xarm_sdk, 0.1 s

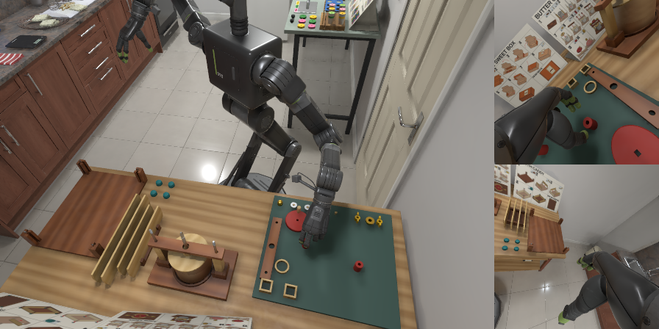R 270 -317 437, 0 0 -100, 100 0 0, 96, tips 15 -12 123, 21 106 124, 4 106 125, -13 107 122, -28 104 102. L 221 587 90, 1 0 -100, -92 -39 0, 46, tips 15 -16 124, 24 -78 126, 6 -77 125, -10 -41 65, -22 -39 60. Base. Camera 696 861 1042, -42 -52 -74, -74 67 -4
right.set_servo_cartesian([270.1, -317.5, 437.3, 180.0, -0.1, 90.0])
right.set_gripper_position(850)
right.move_thumb(14.9, -12.0, 123.1)
right.move_index(21.1, 105.6, 124.2)
right.move_middle(4.0, 106.3, 125.3)
right.move_ring(-12.5, 106.7, 121.6)
right.move_little(-28.2, 104.4, 102.2)
left.set_servo_cartesian([220.7, 587.5, 90.3, -179.7, -0.3, -67.0])
left.set_gripper_position(412)
left.move_thumb(14.6, -16.0, 124.4)
left.move_index(23.6, -77.8, 125.7)
left.move_middle(6.2, -77.3, 125.2)
left.move_ring(-10.0, -40.7, 65.5)
left.move_little(-21.7, -38.9, 59.7)
base.move(0.0, 0.0, 0.0)

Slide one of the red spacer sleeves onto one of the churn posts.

right.set_servo_cartesian([270.6, -317.3, 437.3, 180.1, 0.0, 90.0])
left.set_servo_cartesian([219.1, 588.0, 84.4, -179.9, -0.3, -67.4])
left.move_thumb(14.8, -15.7, 124.4)
left.move_middle(6.2, -76.6, 125.1)
left.move_ring(-9.8, -40.4, 65.1)
left.move_little(-21.5, -38.9, 59.9)
base.move(-0.1, 0.1, 0.0)
